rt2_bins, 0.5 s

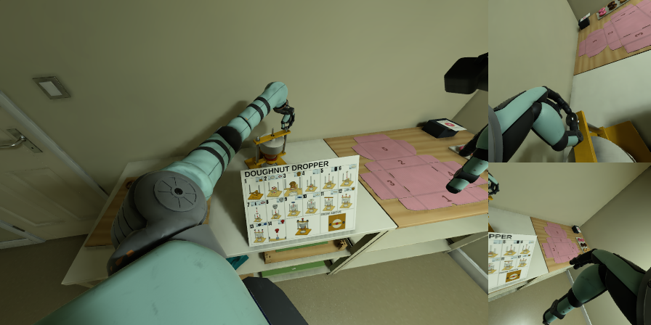R 406 10 482, 0 0 -100, 100 0 0, 81, tips 13 -10 103, 18 89 104, 3 90 105. L 627 480 235, -8 -9 -99, -99 -13 9, 9, tips 14 -24 91, 15 -53 92, 5 -38 54. Base. Head 52 41. Camera 73 68 655, 42 59 -69, 79 -61 -4

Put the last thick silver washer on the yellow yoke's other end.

0 128 128 128 128 128 128 0 128 128 128 128 128 128 128 128 128 128 128 118 128 128 128 240 128 128 128 128 128 128 128 128 128 128 128 128 128 128
